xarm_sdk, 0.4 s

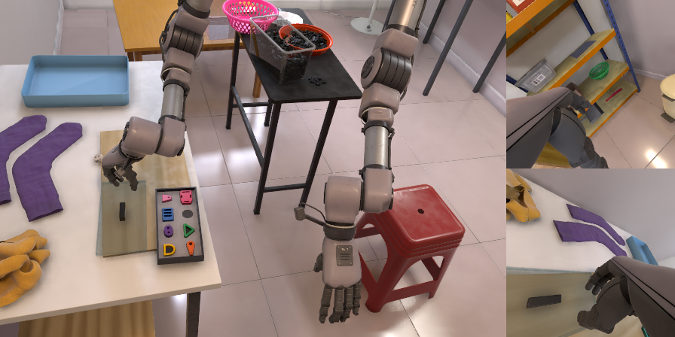R 281 -476 64, -3 20 -98, -54 -83 -15, 36, tips 15 21 125, 23 73 126, 5 73 125, -11 40 66, -27 37 59. L 622 -23 104, 0 0 -100, -100 0 0, 96, tips 15 12 123, 26 -105 124, 5 -106 125, -16 -106 122, -40 -102 103. Base. Camera 1082 -308 916, -71 14 -69, 8 99 12
right.set_servo_cartesian([280.6, -475.8, 64.2, -171.2, 7.6, -32.0])
right.set_gripper_position(323)
right.move_thumb(14.9, 21.1, 124.7)
right.move_index(22.8, 72.6, 125.7)
right.move_middle(5.0, 72.6, 125.4)
right.move_ring(-11.3, 40.0, 65.8)
right.move_little(-27.0, 37.4, 59.3)
left.set_servo_cartesian([621.9, -22.6, 104.1, -180.0, 0.0, -90.0])
left.set_gripper_position(850)
left.move_thumb(15.0, 12.0, 123.1)
left.move_index(25.9, -105.4, 124.4)
left.move_middle(5.0, -106.2, 125.3)
left.move_ring(-16.1, -106.3, 121.7)
left.move_little(-39.7, -102.0, 103.2)
base.move(0.0, 0.0, 0.0)

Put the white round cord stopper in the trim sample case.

right.set_servo_cartesian([179.5, -547.4, 64.0, -168.6, 21.3, -52.0])
right.move_thumb(14.9, 20.4, 124.7)
right.move_index(22.4, 72.7, 125.7)
right.move_middle(5.0, 72.2, 125.3)
right.move_ring(-11.3, 40.0, 65.9)
right.move_little(-27.2, 37.3, 59.3)
left.set_servo_cartesian([622.1, -22.6, 104.0, -180.0, 0.0, -90.0])
base.move(-0.1, -0.1, 0.0)
